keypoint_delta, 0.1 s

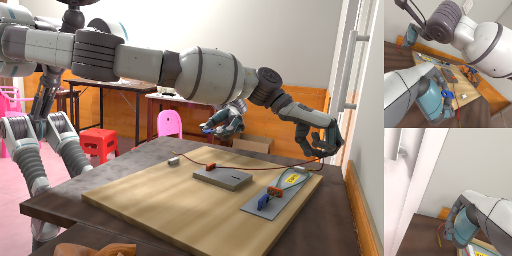R 369 252 786, 31 95 -9, 72 -30 -62, 0, tips 24 49 133, 28 64 136, 9 56 79. L 65 233 892, -74 37 -57, -61 0 79, 8, tips 24 -37 134, 27 -74 135, 9 -56 79. Base. Camera 1078, 1 24 97, 100 -6 0

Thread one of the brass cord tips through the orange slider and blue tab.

R505500501504498501505497502t501505497i501495497m500500500 L500499500505501494495501506t501495498i501505498m500500500 B500500500
